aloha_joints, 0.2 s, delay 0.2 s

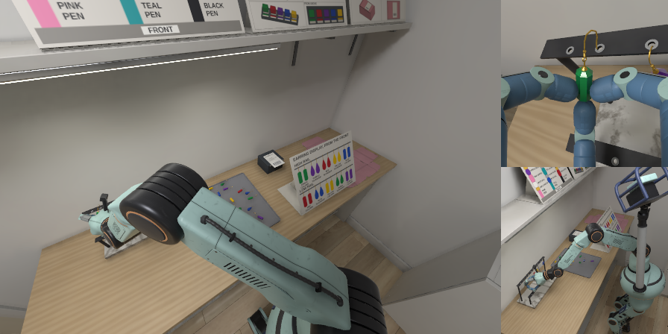R joints -39 51 84 17 -27 134, 622 487 157, 77 48 -42, -6 -60 -80, 10, tips 0 -14 132, 11 7 132, -10 6 131. Torso joints 284. Base. Camera 42 166 739, 61 -38 -70, -53 -85 0
[-0.676, 0.886, 1.469, 0.302, -0.475, 2.346, 0.07, 0.000, -0.014, 0.132, 0.011, 0.007, 0.132, -0.010, 0.006, 0.131, 0.284, 0.000, 0.000, 0.000]

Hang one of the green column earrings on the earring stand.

[-0.672, 0.905, 1.448, 0.294, -0.472, 2.351, 0.05, 0.000, -0.013, 0.132, 0.010, 0.005, 0.131, -0.011, 0.006, 0.131, 0.284, 0.000, 0.000, 0.000]
